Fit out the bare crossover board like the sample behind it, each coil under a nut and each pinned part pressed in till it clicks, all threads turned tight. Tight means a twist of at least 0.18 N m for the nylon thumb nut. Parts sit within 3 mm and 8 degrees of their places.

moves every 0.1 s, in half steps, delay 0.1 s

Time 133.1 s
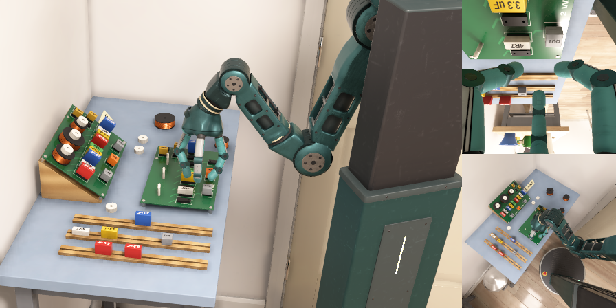C531 R497715578497593463583481447043t500469652i527515652m476514651e563704592

R424506431
R426506430
R428504432
R436504441
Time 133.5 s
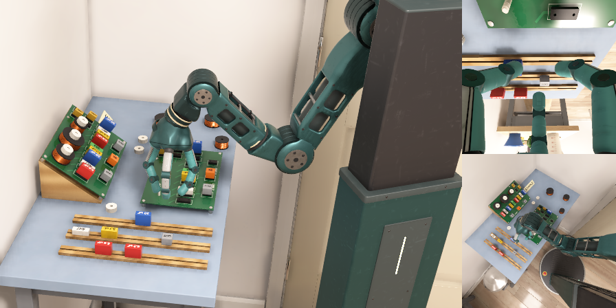C531 R480716563498593463583481447046t500468652i527516652m473516653e550699586

R446504451
R463506466
R478506480
R490504492
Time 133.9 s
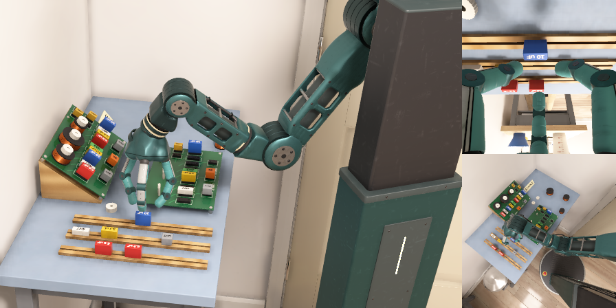C531 R470718554498593463583481447046t500468652i527516652m473516653e541694581

hold
hold
hold
R500516502500498500500
R500530502
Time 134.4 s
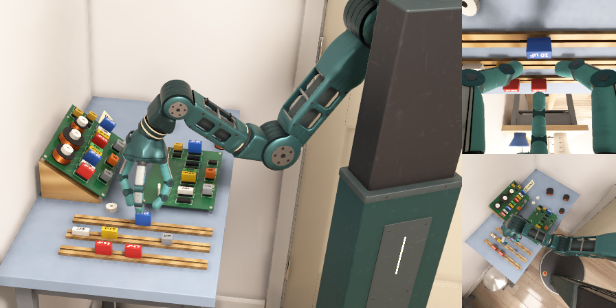C531 R469718553497593463583481447046t500468652i527516652m473516653e541693580

R502534500
R502528500
R502518500
hold
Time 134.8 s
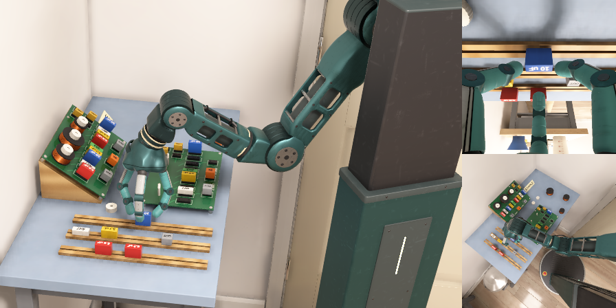C531 R469724553498593463583481448046t500468652i527516652m473516653e543695581

hold
Rt500503500i498499500m503498500
Rt500508500i493496500m508496500
R500500502t500510500i491495500m505497500
Rt500505500i496497500m505497500
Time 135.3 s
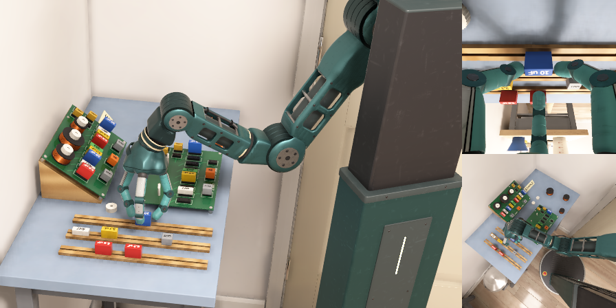C531 R469725553498593463583481448041t500472652i525515653m476514653e543695581

Rt500506498i492495497m508496497
R500500500t500519491i475486486m523487487
Rt500531483i463479474m533481475
Rt500530483i463479473
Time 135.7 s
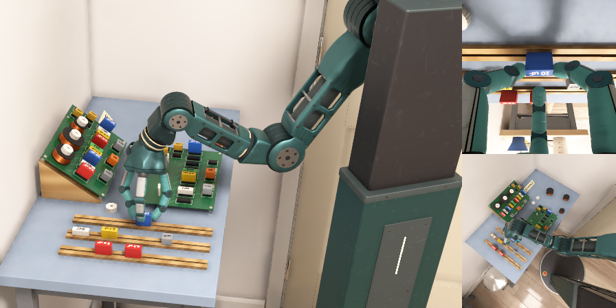C531 R469725554498593463583481448028t500475653i523513653m487508649e543695581

Rt500528484i465480475m511494492
R500498500t500526486i466481477m497502506
R500496500t500524488i468481479m491505511
R500490500t500523488i469482480m493504507
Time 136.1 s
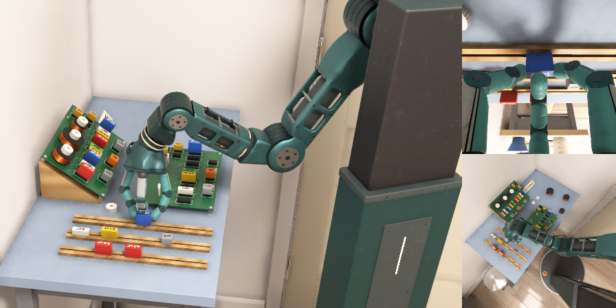C531 R469725554498593463583481448024t500476652i523513652m510494633e543695581

R500486500t500522489i470483481
R500488500t500521490i471484483
R500492500i472484483
hold
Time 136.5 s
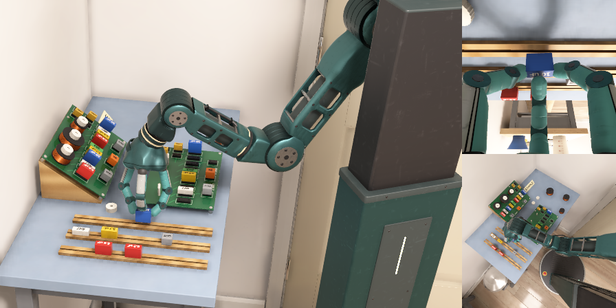C531 R469723554498593463583481448019t500476652i523513652m503498640e543694581

R500498502
hold
hold
R500484500
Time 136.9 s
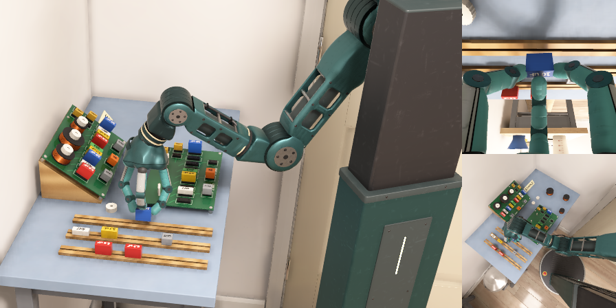C531 R469722554498593463583481448019t500476652i523513652m503498640e542694581

R502466502
R508452511
R517450527
R533466555
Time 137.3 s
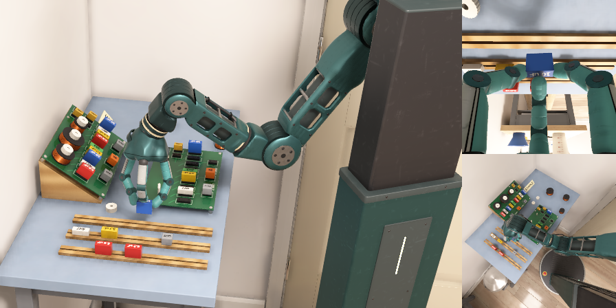C531 R470716555498593463583481447019t500476652i523513652m503498640e541693581

R547488579
R555500587
R555500587500502500500
R555500585
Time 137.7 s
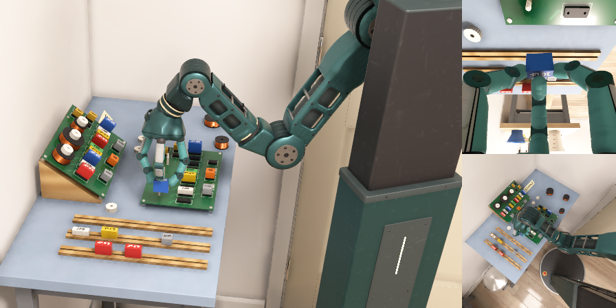C531 R479712569497593463583481447019t500476652i523513652m503498640e546697588

R552504582
R538520564
R524534542
R512536520i471485483
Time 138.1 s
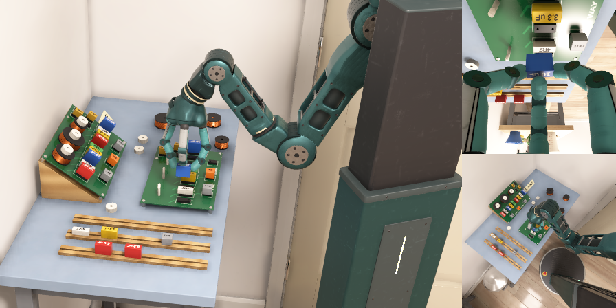C531 R490713586497593463583481447019t500476652i523513652m503498640e555701595

R505532505i471485483
R500518500i471485483
Ri471485483
Ri471485483
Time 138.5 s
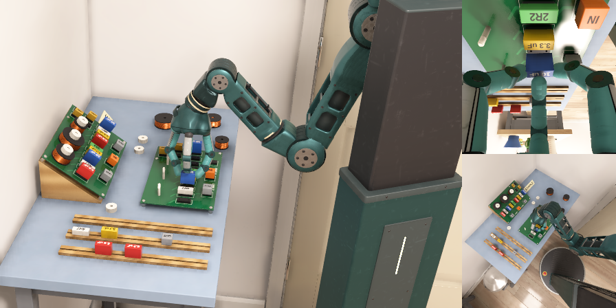C531 R492720589497593463583481447019t500476652i523513652m503498640e560703595

R500500500i471485483
Ri471485483
R502502500i471485483
R502506500i471485483
R500510500i471485483
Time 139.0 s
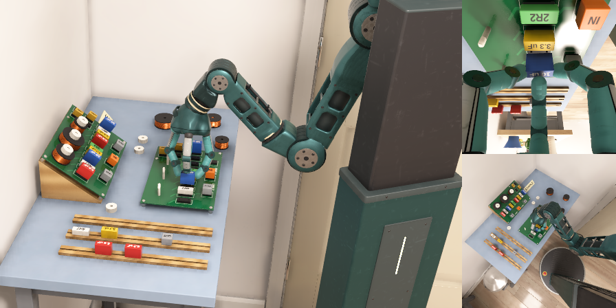C531 R492720589497593463583481447019t500476652i523513652m503498640e560703595

R500512500i471485483
R502516500i471485483
R502520500t500521490i471485482
R502526498i470485482m500500499
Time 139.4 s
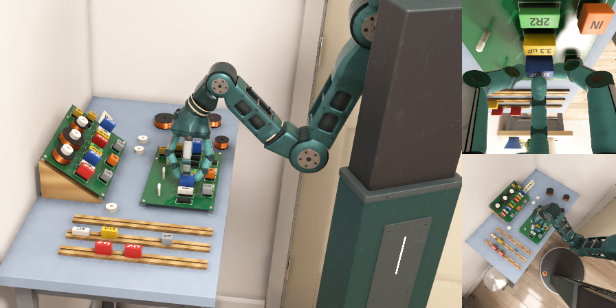C531 R491722589496593463583482447019t500475652i522513652m503498640e561703595

R502530498t500523489i470485482m501499499
R502528498t500525487i469482481m503498498
R502526500t500528485i466480477m506496495
R502516500t500530484i464479475m508495494
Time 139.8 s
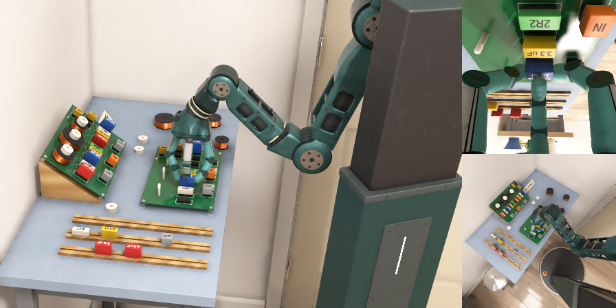C531 R491723588495593463583483446019t500475651i522513651m503498639e563703595

R500506500t500532482i462478473m508495493
R500500500m504498497
R500496502t500531483i463479474m500500501
R500496502t500530484i464479475m497502504
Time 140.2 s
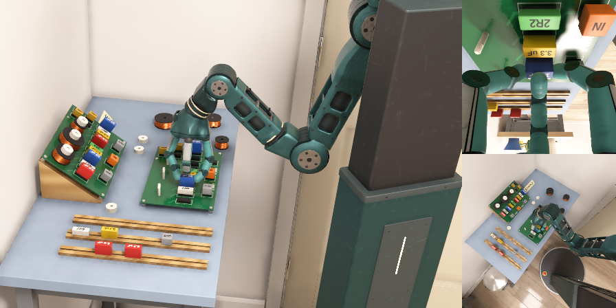C531 R491723589497593463582482446025t500475651i522513651m511494633e562703595

Rt500529485i465480476
Rt500528486i466480477m497502503
Rt500527486i467481478
R500496500t500526487i468481479m498501501
Rm498501501
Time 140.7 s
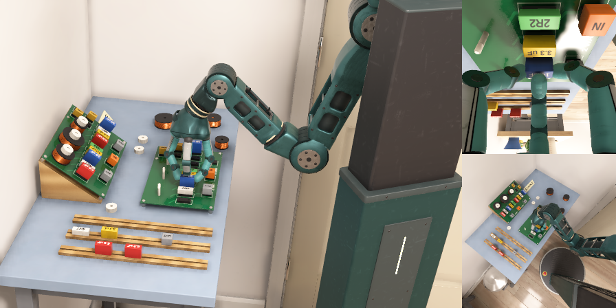C531 R491722589497593463582481447022t500475652i522513652m507496637e562703595

R500494500
hold
Rt500527486i467481478m501499499
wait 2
R500498502t500514494i482489491
R500500502t500499500i499500500m499501501
Ri501500500m498501501
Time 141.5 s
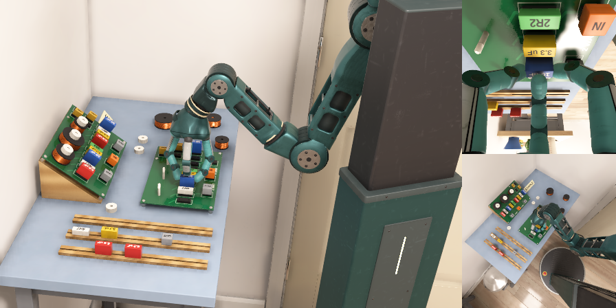C531 R491722589497593463582481447023t500475652i523513652m507496637e562703595

Rt500499500i501501500m497502501
R500500502t500499500i501501500m497502501
Rt500498500i501501500m497502501
Rt500493500i505503500m484509508
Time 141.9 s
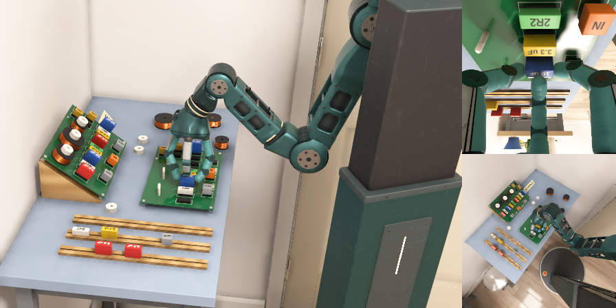C531 R491722589497593463582481447024t500472652i525514652m504498638e562703595

R502496500i506503500m476514511
R500482500t500497500i504502500m476514511
R497468496t500501500i499500500m483510507
R485468476m490506504
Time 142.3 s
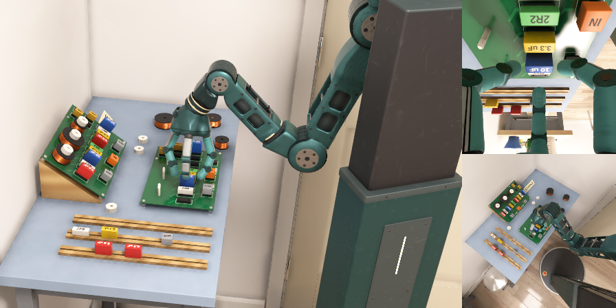C531 R491719589497593463583481447044t500466652i530517653m481511650e561703595

R471474454m494503502
R459486432
R450498418
R445504413m499501500
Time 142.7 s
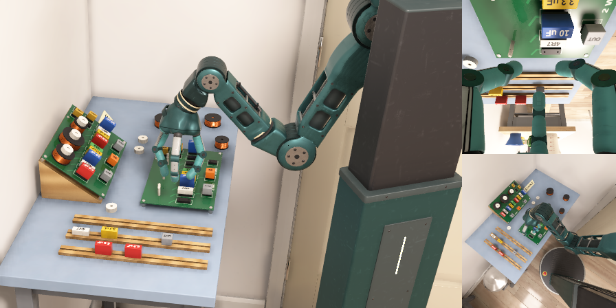C531 R484715578497593463583481447047t500468652i528516652m474515652e553700592

R443504411
R445504413
R445504415
R445504413
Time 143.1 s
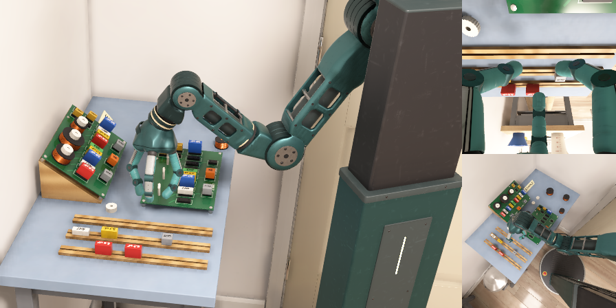C531 R472716559498593463583481447047t500468652i528516652m473516652e544695584

R445504411
R445504413
R446504416
R454504425
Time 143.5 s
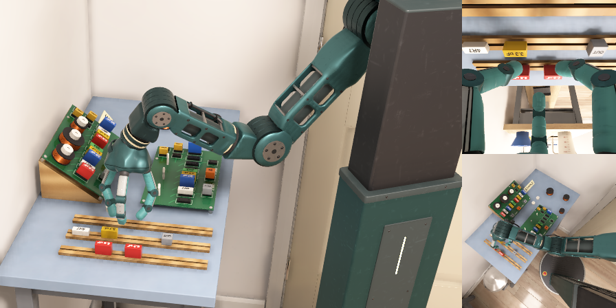C531 R460717540498593463583481447047t500468652i528516652m473516652e534687574

R462502438
R472504458
R483508475
R494506489
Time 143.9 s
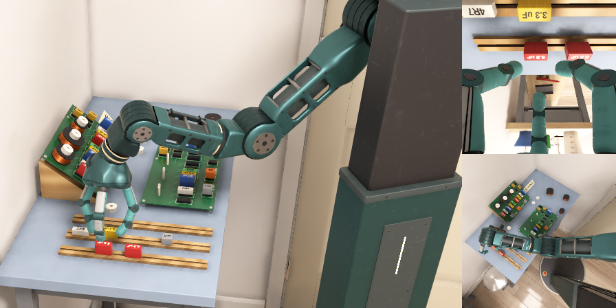C531 R452718528498593463582481447047t500468652i528516652m473516652e527678566

hold
hold
hold
R498514500
R498528500
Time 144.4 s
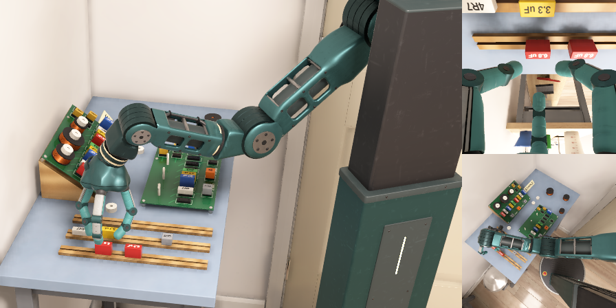C531 R452719527497593463583481447047t500468652i528516652m473516652e526677566

R500534502
R500530502
R500518500
hold
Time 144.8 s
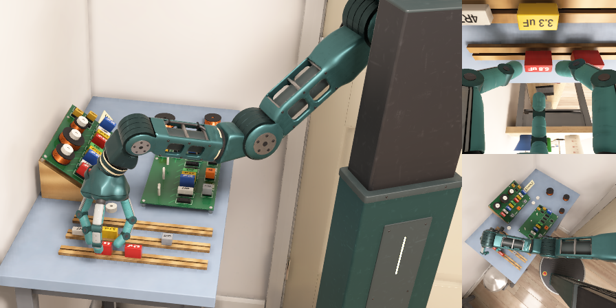C531 R451725527497593463582481447047t500468652i528516652m473516652e527678566

hold
Rt500502500i498499500m502499500
R500500502t500508500i493496500m507496500
Rt500506500i495497500m504498500
Rt500509497i488493495m512493495
